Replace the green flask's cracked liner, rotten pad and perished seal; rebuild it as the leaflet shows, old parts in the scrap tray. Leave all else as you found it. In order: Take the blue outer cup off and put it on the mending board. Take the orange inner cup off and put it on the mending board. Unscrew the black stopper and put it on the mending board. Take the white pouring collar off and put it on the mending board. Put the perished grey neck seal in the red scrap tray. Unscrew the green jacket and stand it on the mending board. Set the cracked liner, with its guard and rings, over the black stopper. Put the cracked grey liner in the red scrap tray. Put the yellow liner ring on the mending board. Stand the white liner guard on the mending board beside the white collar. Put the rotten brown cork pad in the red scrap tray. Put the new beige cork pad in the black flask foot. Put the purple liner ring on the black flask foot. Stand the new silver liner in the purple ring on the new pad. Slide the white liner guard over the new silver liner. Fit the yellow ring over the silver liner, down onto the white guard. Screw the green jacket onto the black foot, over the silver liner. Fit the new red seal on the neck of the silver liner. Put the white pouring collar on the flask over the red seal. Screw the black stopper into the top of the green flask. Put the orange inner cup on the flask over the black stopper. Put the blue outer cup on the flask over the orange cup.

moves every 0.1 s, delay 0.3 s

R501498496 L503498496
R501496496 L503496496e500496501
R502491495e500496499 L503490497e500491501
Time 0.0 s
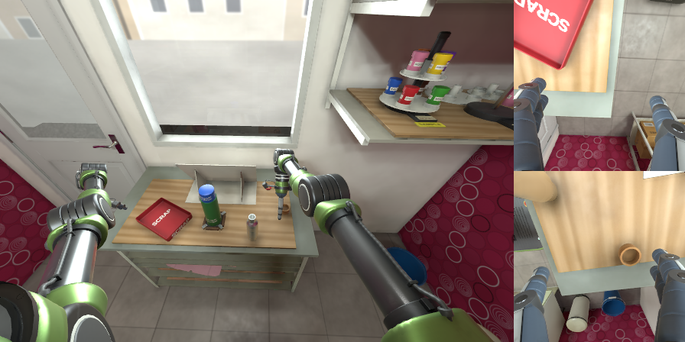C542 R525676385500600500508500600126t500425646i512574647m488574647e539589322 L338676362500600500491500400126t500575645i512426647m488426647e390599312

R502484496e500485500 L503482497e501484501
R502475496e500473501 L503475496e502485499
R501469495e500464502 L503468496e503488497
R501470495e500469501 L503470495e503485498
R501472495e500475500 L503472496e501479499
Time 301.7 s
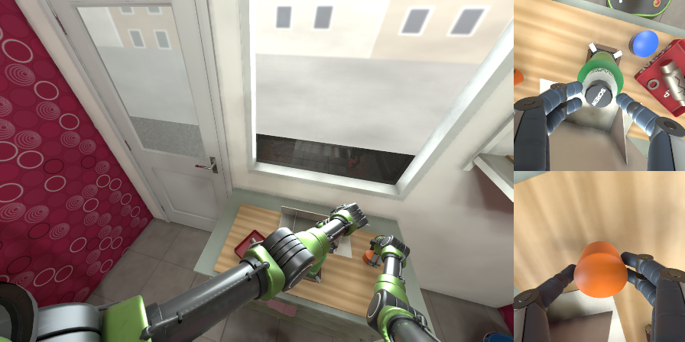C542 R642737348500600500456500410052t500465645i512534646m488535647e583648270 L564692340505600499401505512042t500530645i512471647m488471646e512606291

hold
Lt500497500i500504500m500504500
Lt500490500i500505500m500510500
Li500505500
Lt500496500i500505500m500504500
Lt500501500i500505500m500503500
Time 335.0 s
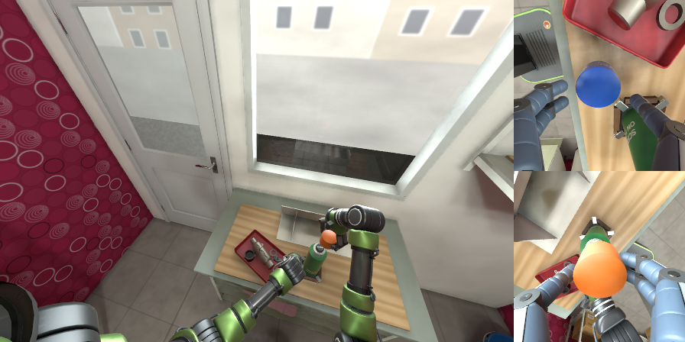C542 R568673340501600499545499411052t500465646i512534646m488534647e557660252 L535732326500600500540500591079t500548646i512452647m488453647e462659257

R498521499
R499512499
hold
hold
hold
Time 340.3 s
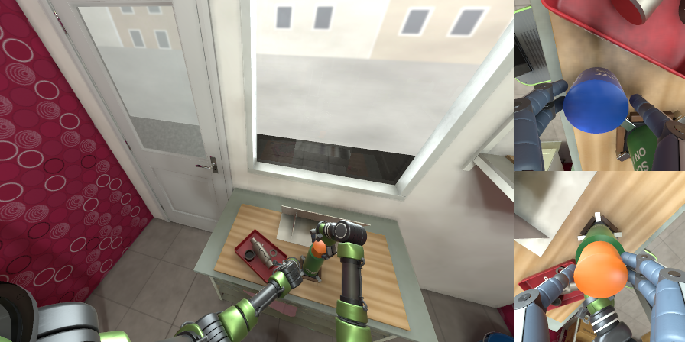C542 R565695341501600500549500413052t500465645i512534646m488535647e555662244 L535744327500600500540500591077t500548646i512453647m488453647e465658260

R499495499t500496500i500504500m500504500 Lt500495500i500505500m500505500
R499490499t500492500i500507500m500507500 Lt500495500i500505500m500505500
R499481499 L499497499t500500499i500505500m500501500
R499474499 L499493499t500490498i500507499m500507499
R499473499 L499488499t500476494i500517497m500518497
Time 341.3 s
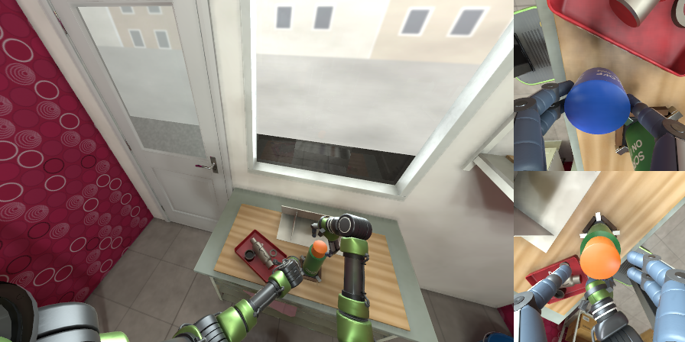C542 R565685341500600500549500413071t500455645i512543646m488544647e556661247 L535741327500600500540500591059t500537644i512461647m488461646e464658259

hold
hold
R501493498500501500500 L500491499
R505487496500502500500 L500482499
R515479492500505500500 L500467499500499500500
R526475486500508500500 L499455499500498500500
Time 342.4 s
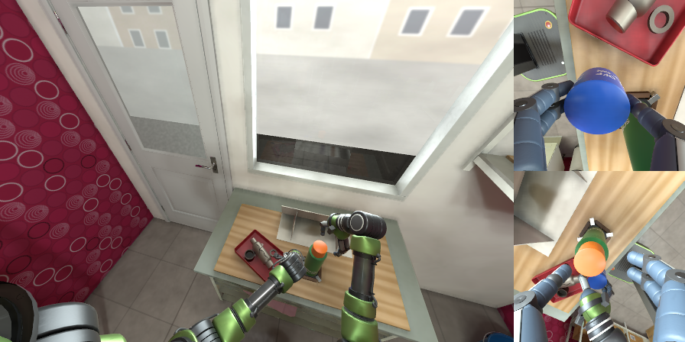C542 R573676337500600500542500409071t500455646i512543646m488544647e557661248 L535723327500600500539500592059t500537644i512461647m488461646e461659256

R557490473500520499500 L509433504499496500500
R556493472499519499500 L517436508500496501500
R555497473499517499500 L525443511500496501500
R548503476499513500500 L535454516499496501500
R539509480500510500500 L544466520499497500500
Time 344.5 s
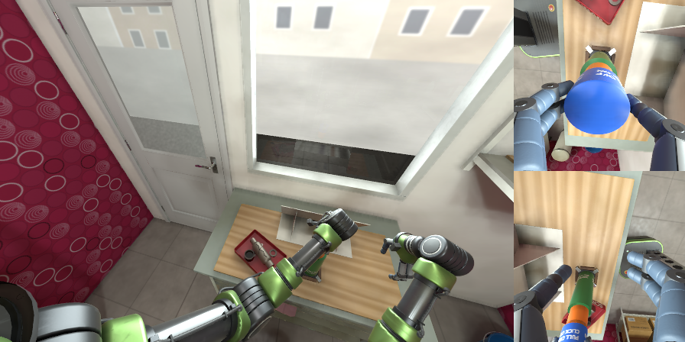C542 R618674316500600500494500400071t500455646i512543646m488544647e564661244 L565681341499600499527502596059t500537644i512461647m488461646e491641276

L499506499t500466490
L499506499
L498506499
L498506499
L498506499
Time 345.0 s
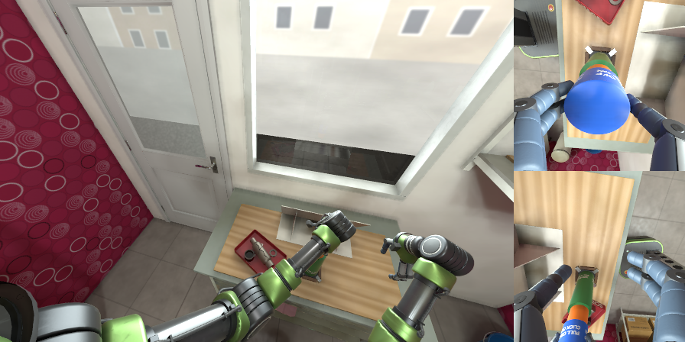C542 R618674316500600500494500400071t500455646i512543646m488544647e564661244 L565684341499600499527502596059t500537644i512461647m488461646e490641275

L499506499
L499506499
L499506499
L499506499
L499506499
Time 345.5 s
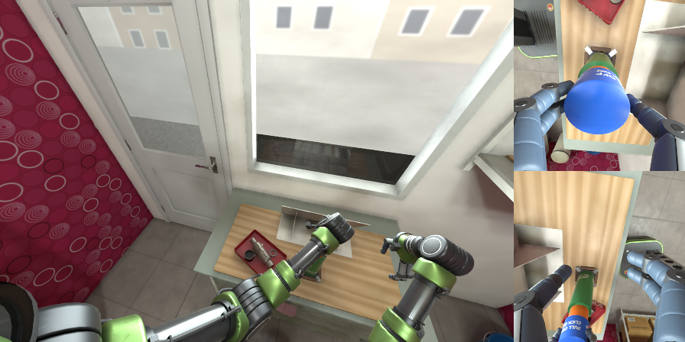C542 R618674316500600500494500400071t500455646i512543646m488544647e564661244 L565687341499600499527502596059t500537644i512461647m488461646e490642275

L499506499
L498506499
L498506499
L498506499
L499506499
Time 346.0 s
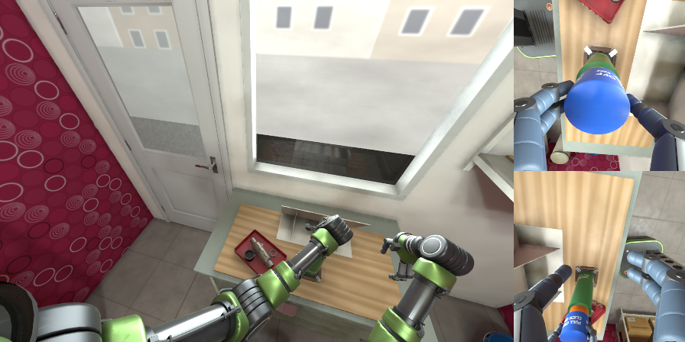C542 R618674316500600500494500400071t500455646i512543646m488544647e564661244 L565690341499600499527502596059t500537644i512461647m488461646e490642275

L499506498
L499506498
L499505499
L499505499
L499504499
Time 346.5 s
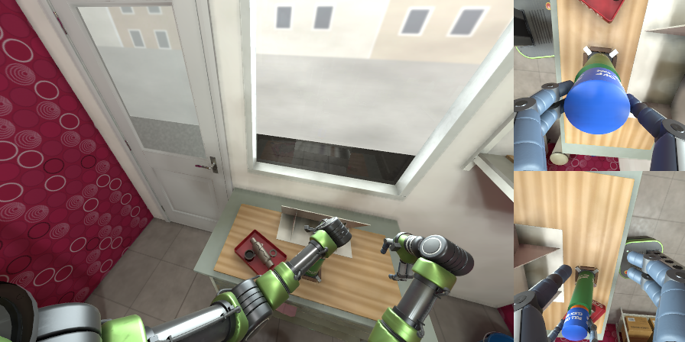C542 R618674316500600500494500400071t500455646i512543646m488544647e564661244 L565693341499600498527502596059t500537644i512461647m488461646e490642275

hold
hold
hold
L498503499
L498506499
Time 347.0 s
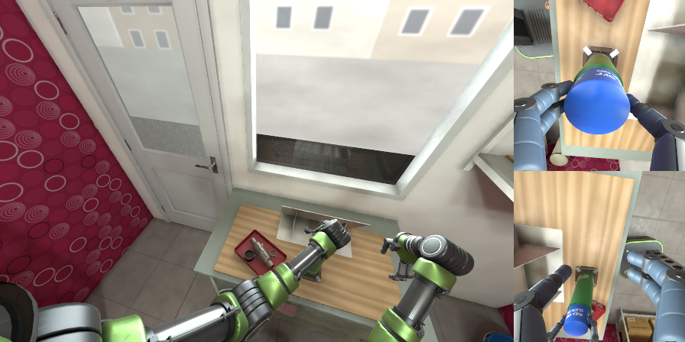C542 R618674316500600500494500400071t500455646i512543646m488544647e564661244 L565695341499600498527502596059t500537644i512461647m488461646e489642275

L497510499
R499499499 L497514498
L496517498500499500500
L496519498
L496519498
hold
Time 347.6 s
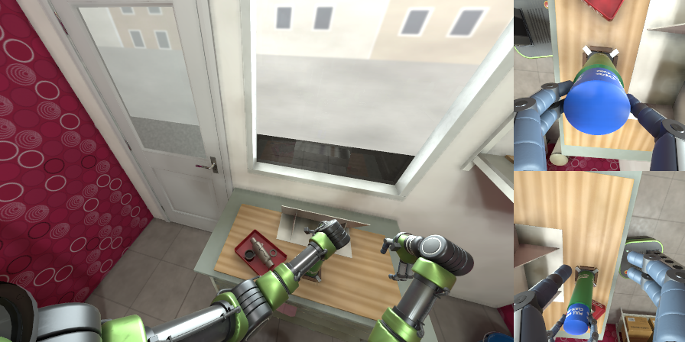C542 R618674316500600500494500400071t500455646i512543646m488544647e564661245 L565696341500600499527501596059t500537644i512461646m488461646e490642276

hold
L496513499
L497507499
L497502499
L498497499
L498497499
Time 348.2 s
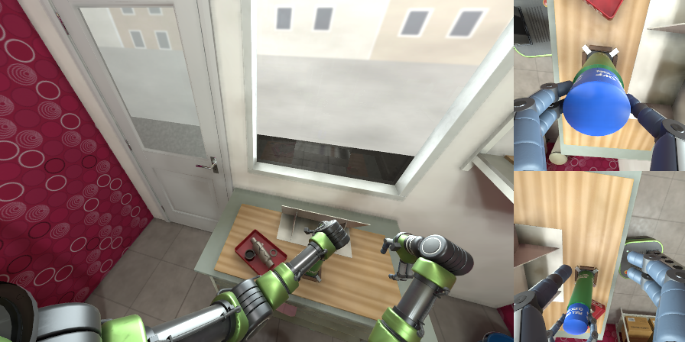C542 R618674317500600500494500400071t500455646i512543646m488544647e565661246 L566696342500600499527501596059t500537644i512461646m488461646e490642276

L498497499
L498497499501500500500
hold
hold
hold
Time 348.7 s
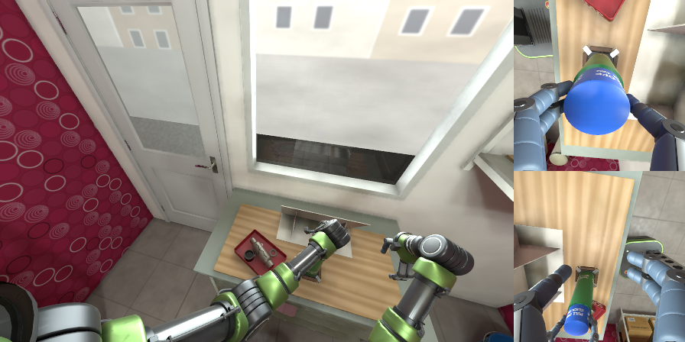C542 R618674316500600500494500400071t500455646i512543646m488544647e564661244 L565696341499600498526502596059t500537644i512461646m488461646e489642275

Lt500482496i500515498m500515498
Lt500499500i500500501m500500501
L499498499t500501500i500499500m500499500
L499497499t500503500i500498500m500498500
L498493499t500504500i500497500m500497500
L498487499t500509501i500493500m500493500
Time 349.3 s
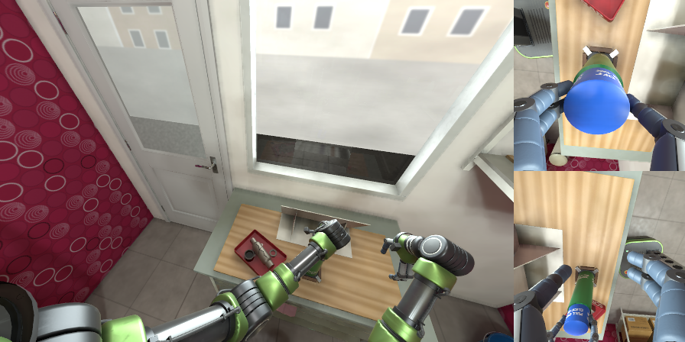C542 R618674316500600500494500400071t500455646i512543646m488544647e564661244 L565695341499600499526502596062t500538644i512459647m488459647e489642275

L498478499t500509501i500492500m500492500
L499471499i500496500m500496500
L499472499t500503500
L499478498
L499487498m500501500
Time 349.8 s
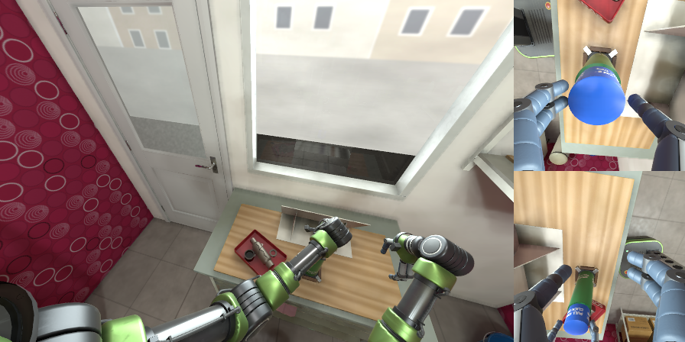C542 R618674316500600500494500400071t500455646i512543646m488544647e564661244 L565690341499600499526501596078t500547645i512452647m488452647e490642275

L499493499
hold
hold
hold
L497493500500499500500t500504500i500496500m500496500
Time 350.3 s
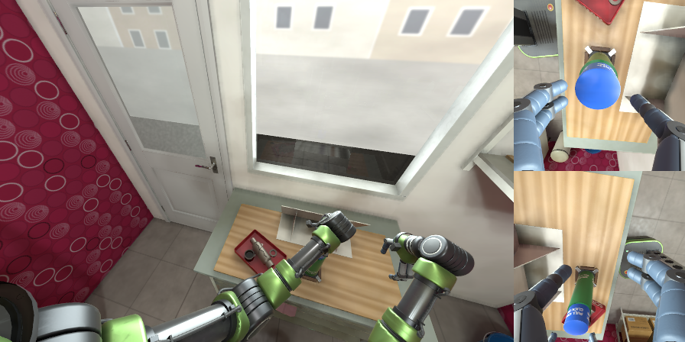C542 R618674316500600500494500400071t500455646i512543646m488544647e564661244 L565683341499600499527501596080t500549645i512452647m488452647e490642275

L493486501t500513500i500488500m500488500
L483479506500497500500t500517500i500483500m500483500
L472476511500495500500
L459476517500492500500
L450478522500490500500
L444482524500489500500
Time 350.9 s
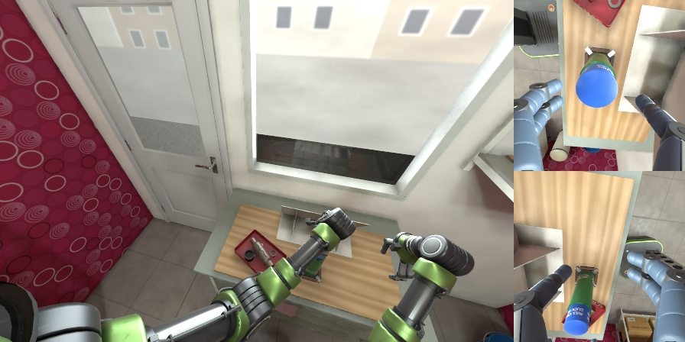C542 R618674316500600500494500400071t500455646i512543646m488544647e564661244 L563680342499600499525501597100t500559645i512442647m488442647e490642276

L442485525501488500500
L441489525501488500500
L442491525501488500500
L442494524500488500500
L443498524500489501500
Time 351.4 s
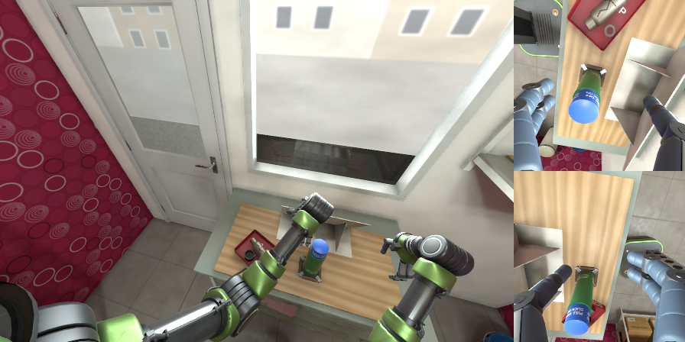C542 R618674316500600500494500400071t500455646i512543646m488544647e564661244 L543671351500600499511501599114t500566645i512435647m488435647e482645278

L449504521500491501500
L458510518501493501500
L472514511
L484514506501497500500
L493510501
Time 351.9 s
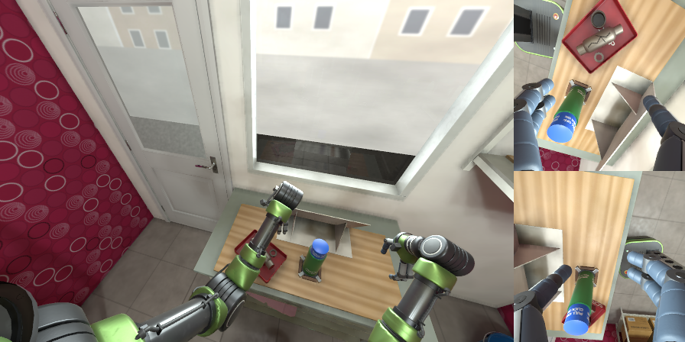C542 R618674316500600500494500400071t500455646i512543646m488544647e564661244 L520670362500600499495501600114t500566645i512435647m488435647e472648281

hold
L498501499
hold
hold
hold
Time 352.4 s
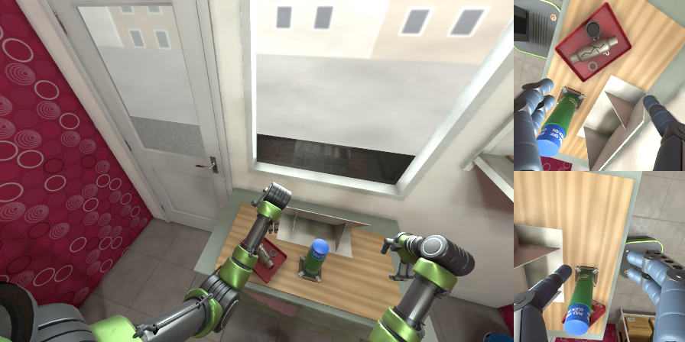C542 R618674316500600500494500400071t500455646i512543646m488544647e564661244 L512674365500600500490500600114t500566645i512435647m488435647e469650281

hold
hold
hold
hold
hold
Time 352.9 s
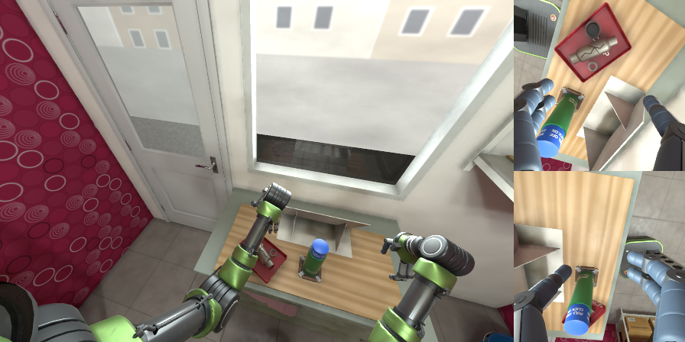C542 R618674316500600500494500400071t500455646i512543646m488544647e564661244 L512675365500600500490500600114t500566645i512435647m488435647e469650281

hold
hold
hold
hold
hold
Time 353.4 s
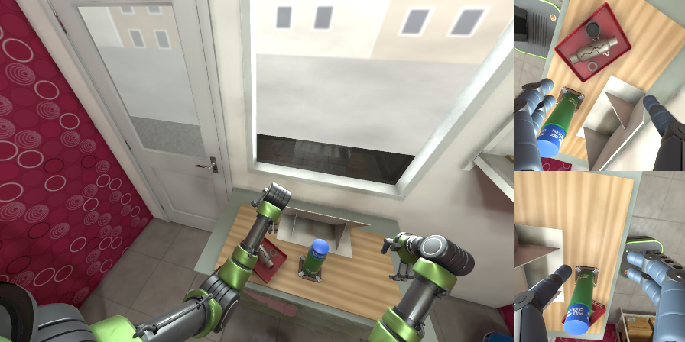C542 R618674316500600500494500400071t500455646i512543646m488544647e564661244 L512675365500600500490500600114t500566645i512435647m488435647e469650281

done
